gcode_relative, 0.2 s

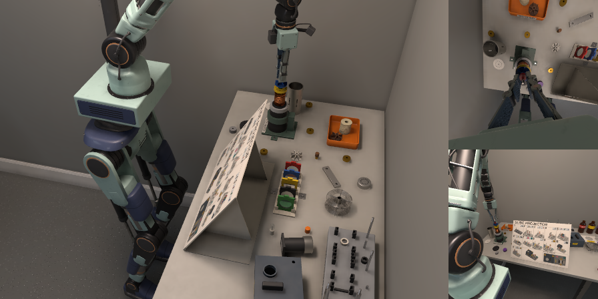R 474 237 236, 1 1 -100, 47 -88 -1, 16. Base. Camera 697 -1123 1109, -22 71 -66, 95 30 0

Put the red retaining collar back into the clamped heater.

G91 G1 X0.1 Y0.0 Z3.0 A0.0 B0.0 C0.0 S0.0
